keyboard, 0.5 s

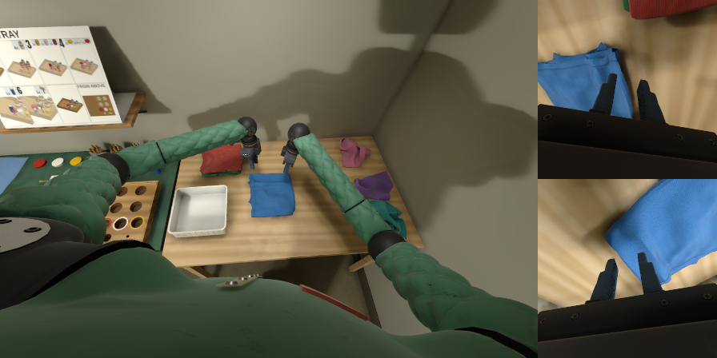R 85 792 580, -16 98 -7, -31 -12 -94, 30. L -72 808 617, 10 98 -17, 36 12 93, 30. Base. Camera 1678, 0 84 55, 100 0 0

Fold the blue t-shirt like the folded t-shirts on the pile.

R> a9 r5 s73 i3 e18 l2 L> a9 s3 i2 e17 l3
